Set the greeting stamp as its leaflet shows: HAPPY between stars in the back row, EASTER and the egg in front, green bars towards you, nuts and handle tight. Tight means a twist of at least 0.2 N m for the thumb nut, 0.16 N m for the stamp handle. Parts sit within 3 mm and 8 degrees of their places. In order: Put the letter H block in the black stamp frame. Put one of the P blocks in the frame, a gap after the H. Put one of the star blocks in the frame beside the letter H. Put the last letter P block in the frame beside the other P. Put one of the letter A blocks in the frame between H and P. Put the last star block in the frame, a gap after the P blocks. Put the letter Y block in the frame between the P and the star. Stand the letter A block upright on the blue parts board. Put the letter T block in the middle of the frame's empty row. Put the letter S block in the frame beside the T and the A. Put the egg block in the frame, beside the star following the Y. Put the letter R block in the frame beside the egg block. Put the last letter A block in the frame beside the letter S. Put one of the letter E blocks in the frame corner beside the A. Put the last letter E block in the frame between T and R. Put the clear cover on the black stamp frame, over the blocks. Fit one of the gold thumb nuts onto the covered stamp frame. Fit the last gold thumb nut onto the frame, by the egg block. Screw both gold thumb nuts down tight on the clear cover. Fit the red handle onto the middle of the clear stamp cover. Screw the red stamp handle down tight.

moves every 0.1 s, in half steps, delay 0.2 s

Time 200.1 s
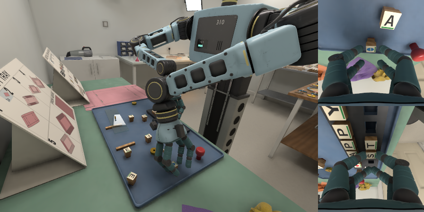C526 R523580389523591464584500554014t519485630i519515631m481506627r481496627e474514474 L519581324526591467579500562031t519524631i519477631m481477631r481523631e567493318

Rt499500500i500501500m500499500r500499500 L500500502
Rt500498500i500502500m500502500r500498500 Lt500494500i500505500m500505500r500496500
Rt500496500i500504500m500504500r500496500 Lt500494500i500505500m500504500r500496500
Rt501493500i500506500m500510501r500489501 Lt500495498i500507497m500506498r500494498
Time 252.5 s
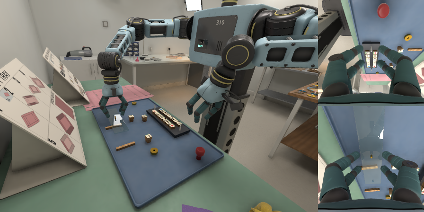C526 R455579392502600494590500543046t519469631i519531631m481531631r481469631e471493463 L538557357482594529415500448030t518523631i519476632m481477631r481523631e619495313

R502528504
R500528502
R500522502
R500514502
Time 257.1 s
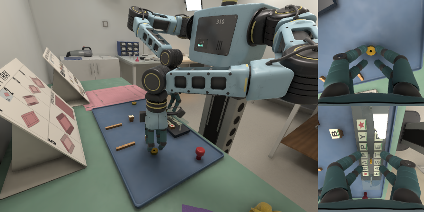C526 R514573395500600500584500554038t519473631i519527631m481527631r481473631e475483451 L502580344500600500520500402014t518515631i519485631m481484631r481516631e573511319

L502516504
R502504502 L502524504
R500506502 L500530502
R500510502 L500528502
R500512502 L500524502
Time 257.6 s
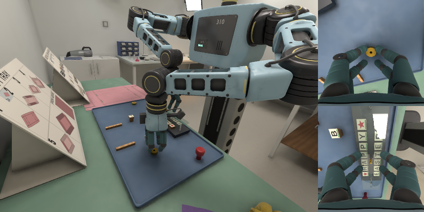C526 R514573395500600500584500554038t519473631i519527631m481527631r481473631e475483451 L502582344500600500520500402014t518515631i519485631m481484631r481516631e573512320

R500516502
R502518502 L502508502
R502518502
R502516502
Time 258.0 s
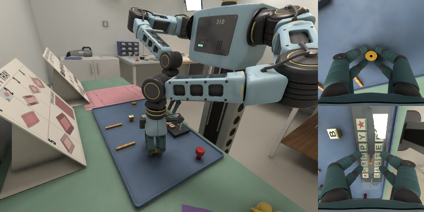C526 R514575395500600500584500554038t519473631i519527631m481527631r481473631e475485450 L502586344500600500520500402014t518515631i519485631m481484631r481516631e572513320

R500510502
hold
hold
hold
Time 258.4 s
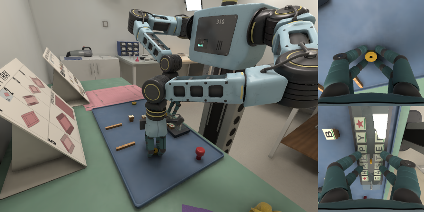C526 R514578395500600500584500554038t519473631i519527631m481527631r481473631e475486450 L502587344500600500520500402014t518515631i519485631m481484631r481516631e572514320

Lt500495500i500505500m500504500r500495500
Rt500503499i500494498m500494498r500506498
R502500502t500499500i500500499m500500499r500500499 Lt500495500i500505500m500504500r500495500
Rt500496500i500504500m500504500r500496500 Lt500495500i500505500m500504500r500495500
Ri500505500r500496500 Lt500495500i500505500m500504500r500495500
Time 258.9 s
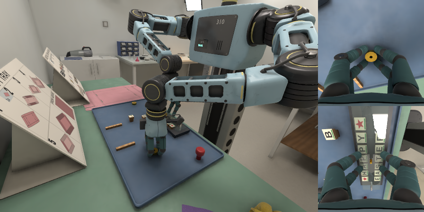C526 R514578395500600500584500554038t519473631i519527631m481527631r481473631e475487450 L502587344500600500520500402008t518512631i519488631m481487631r481513631e572514320

Rm500504500r500496500 Lt500495500i500505500m500504500r500495500
R500500504i500502500 Lt500499500i500505500m500504500r500495500
Rm500501500r500499500 Lt500498499i500503499m500502499r500497499
Lt500494497i500508496m500507497r500492496
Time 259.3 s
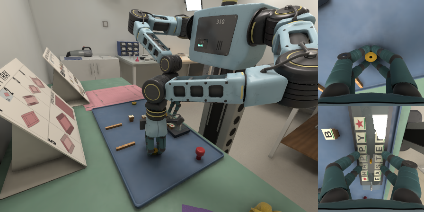C526 R514578395500600500584500554045t519469631i519530631m481530631r481470631e475487450 L502587344500600500520500402000t518507632i519492631m481490631r481508631e572514320

Lt500491495i500512493m500511494r500488493
R500498502 Lt500494497i500509495m500508496r500492495
R500486502 Lt500494498i500509496m500508497r500492497
R500474502500498500500 Lt500494498r500493497
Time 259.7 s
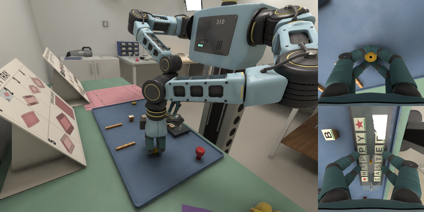C526 R514578395500600500584500554046t519469631i519531631m481531631r481469631e475487450 L502587344500600500520500402000t519506631i519494631m481492630r481506630e572514320

R495464509500486500500
R486462518500466500500 L500496502
R470472534500434500500 L500484502
R455484547500402500500 L500468502
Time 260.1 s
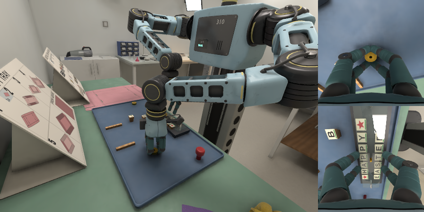C526 R514575395500600500583500555046t519469631i519531631m481531631r481469631e475485451 L502587344500600500520500402000t519506631i519493631m481493630r481506630e572514320

R444494559500378500500 L502448504
R439498565500362502500e481478577 L507432509
R435498568500356502500e485478578 L521428526500498500500m500508496r500491496
R435498568500354502500e489478580 L542434546500496500500t500493497i500511495m500509496
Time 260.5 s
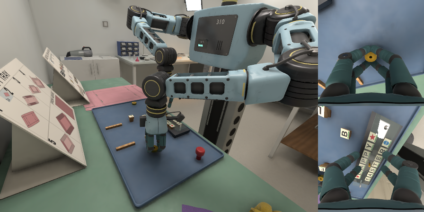C526 R508572401500600500551500586046t519469631i519531631m481531631r481469631e472482459 L502583344500600500520500402000t519506631i519493631m481493630r481506630e573512320

R433498568500352500500e493482581 L567452575500492500500t500492496i500513494m500511495r500489495
R433500568500352500500 L588472599500490500500r500488494
R433500568500352500500e498506589 L602488613500488498500
R434500570500352502500e501516595 L604496615502488498500
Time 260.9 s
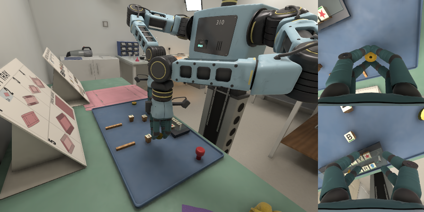C526 R497572411500600499475501597046t519469631i519531631m481531631r481469631e470478472 L507573350499600500522500402000t519505631i519494631m481493630r481505630e576509317

R434500570500352502500e506530600 L590500602502490498500
R434500570500352502500e511532597 L572504580502492498500
R433500568500352502500e517532591 L548510553
R435500568502352502500 L528514529
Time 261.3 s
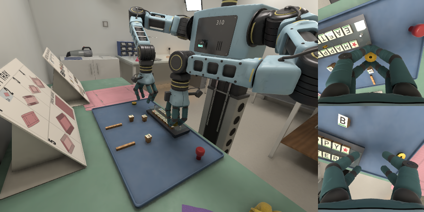C526 R486572422501600499413501549046t519469631i519531631m481531631r481469631e470479487 L522571367499600499528500404000t519505630i519494631m481493630r481505630e579512317

R439504563500362502500e522524572 L514514513t499495498i500509496m500507497r500493497
R446510555500378502500e519520556
R460524541500410502500e512520533
R475536527502440502500e503518512
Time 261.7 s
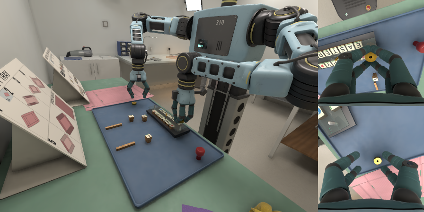C526 R476572432500600499404500471046t519469631i519531631m481531631r481469631e473484501 L527573374500600500530500404000t519505631i519494631m481493630r481505630e579514318

R490542515e498518496 L502500502
R497538506
hold
R502512502500498500500
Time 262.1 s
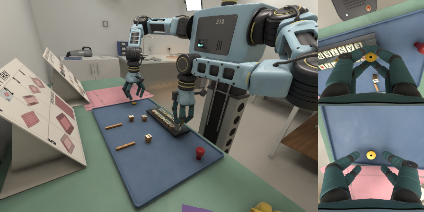C526 R470577438500600500423500436046t519469631i519531631m481531631r481469631e474487506 L528574374500600500530500404000t519505631i519494631m481493630r481505630e579514318

hold
hold
hold
hold
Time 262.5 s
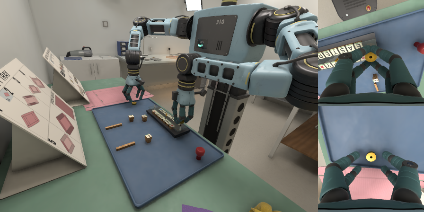C526 R470580438500600500425500434046t519469631i519531631m481531631r481469631e474488505 L528574374500600500530500404000t519505631i519494631m481493630r481505630e579514318

hold
hold
R502498498 L504500498
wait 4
Rt500505500i500494500m500494500r500506500
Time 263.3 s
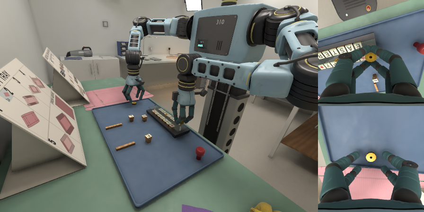C526 R470580438500600500425500434046t519469631i519531631m481531631r481469631e474488505 L528574373500600500530500404000t519505631i519494631m481493630r481505630e580514318

R502500502t500512500i500488500m500488500r500512500 L502500500
R502502500m500488500r500512500 L502504500
Rt500511500i500489500m500489500r500511500 L502508500
R502502500t500503500i500495499m500495499r500506499 L502510500
Rt500503500i500496500m500496500r500504500 L502508500
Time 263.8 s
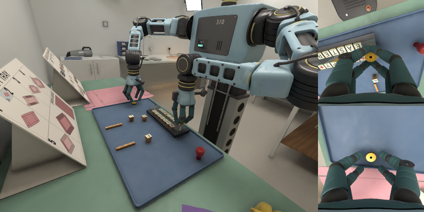C526 R470580438500600500425500434028t519478631i519522631m481522631r481477631e474488505 L528574373500600500530500404000t519505631i519494631m481493630r481505630e580514318

Rt500502499i500497499m500496499r500504499
R502502502t500506498i500492497m500492497r500508497 L502502500
R502506502t500501500i500499500m500499500r500502500
R502510500t500503500i500495499m500495499r500505499
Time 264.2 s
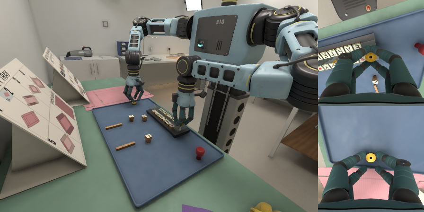C526 R470581438500600500425500434017t519483631i519517630m481516631r481484631e474488504 L528575373500600500530500405000t519505631i519494631m481493630r481505630e580514318

R502518500t500498501i500502501m500501501r500499501
R502526500t500503499i500496499m500495499r500505499
R502526500t500498501i500503502m500504502r500496502e500524498
R502524502
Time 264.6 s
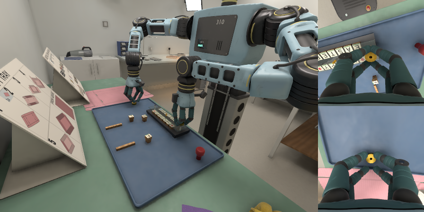C526 R470582438500600500425500434010t519486630i519512629m481512630r481488630e473489504 L528576373500600500530500404000t519505631i519494631m481493630r481505630e580514318

Rr500495501
hold
R502502500i500501500m500501500
hold
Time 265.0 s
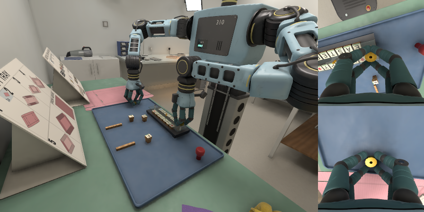C526 R470586438500600500425500434014t519485631i519515631m481515631r481486631e473492503 L528576373500600500530500404000t519505631i519494631m481493630r481505630e580515318

hold
hold
Rt500505500i500495500m500494500r500504500
hold
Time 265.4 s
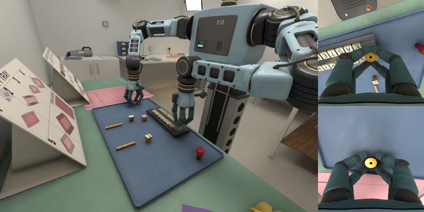C526 R470587438500600500425500434015t519484631i519515631m481516631r481485631e473492503 L528576373500600500530500404000t519505631i519494631m481493630r481505630e580515318

R502500502t500505500i500495500r500504500
Rt500505500i500495500m500494500r500504500
Rt500505500i500495500m500494500r500504500
Rt500505500i500495500m500494500r500504500
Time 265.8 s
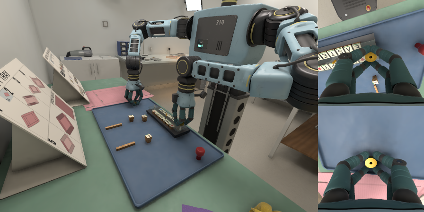C526 R470587438500600500425500434005t519489631i519511631m481510631r481488631e473492503 L528576373500600500530500404000t519505631i519494631m481493630r481505630e580515318

Rt500504500i500495500m500500499r500504500
Rt500502499i500498499m500497498r500502499
Rt500505497i500493496m500492496r500506497
Rt500508496i500488494m500486494r500510495
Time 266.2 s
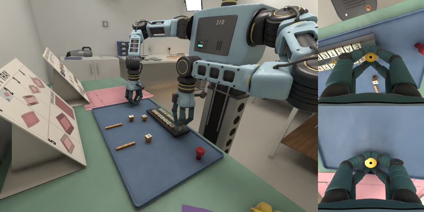C526 R470587438500600500425500434000t519493632i519507632m481508632r481491631e473492503 L528576373500600500530500404000t519505631i519494631m481493630r481505630e580515318

Rt500509495i500487493m500486493r500512494
Rt500508496i500487494m500487494
hold
hold
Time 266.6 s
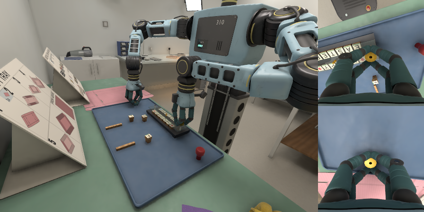C526 R470587438500600500425500434000t519495630i519506631m481504630r481492630e473492503 L528576373500600500530500404000t519505631i519494631m481493630r481505630e580515318

R502496500
R502486500
R502470500
R502450500
R508434497500496500500
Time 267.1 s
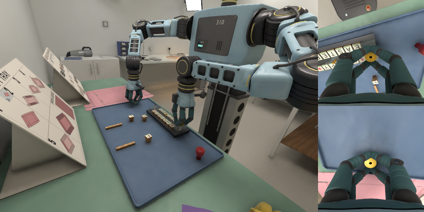C526 R470586438500600500425500434000t519495630i519506631m481504630r481492630e473492504 L528576373500600500530500404000t519505631i519494631m481493630r481505630e580515318

R524428483500480500500
R547434468500462500500
R576452447500434500500
R600472428500414500500
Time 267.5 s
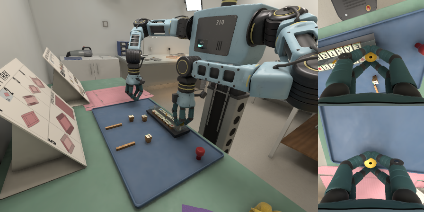C526 R471577437500600500427500432000t519495630i519506631m481504630r481492630e474489506 L528576373500600500530500404000t519505631i519494631m481493630r481505630e580515318

R617486418500400500500e471490391
R623494415500398500500
R606500427500410500500
R584504444500430498500
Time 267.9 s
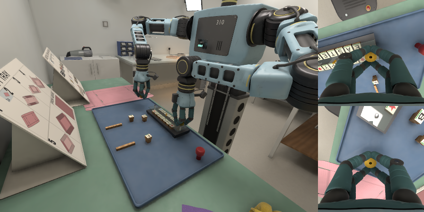C526 R484572427500600500460500408000t519495630i519506631m481504630r481492630e471487497 L528576373500600500530500405000t519505631i519494631m481493630r481505630e580515318

R554510466500456498500
R530514482498476498500
R513512494
hold
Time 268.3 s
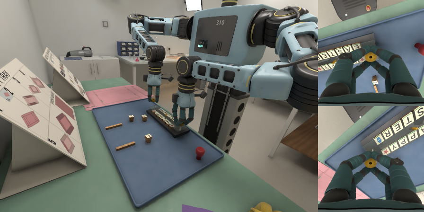C526 R499572417500600501501501400000t519495630i519506631m481504630r481492630e469487481 L528576373500600500530500404000t519505631i519494631m481493630r481505630e580515318

hold
R502500502500500500500
hold
hold
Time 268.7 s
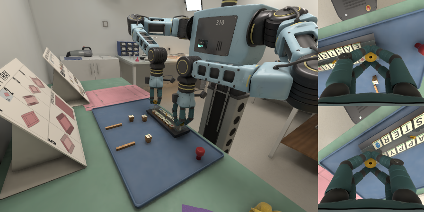C526 R500574416500600500506500400000t519495630i519506631m481504630r481492630e469488479 L528576373500600500530500404000t519505631i519494631m481493630r481505630e580515318

hold
R500500500
R502502498
R502504498
R502506500
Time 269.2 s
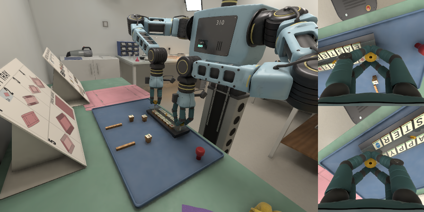C526 R500574416500600500506500400000t519495630i519506631m481504630r481492630e469488479 L528576373500600500530500404000t519505631i519494631m481493630r481505630e580515318

R502508500
R502508502
hold
hold
